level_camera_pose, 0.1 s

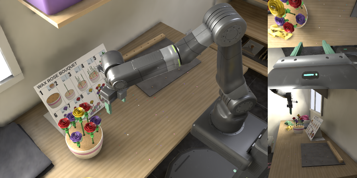R -72 851 653, -1 100 0, 65 0 76, 70. Base. Camera 1988, 0 76 65, 100 0 0
R482713413499600500565500576070 B500500500

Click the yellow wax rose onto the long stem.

R485713413500600500565500576070
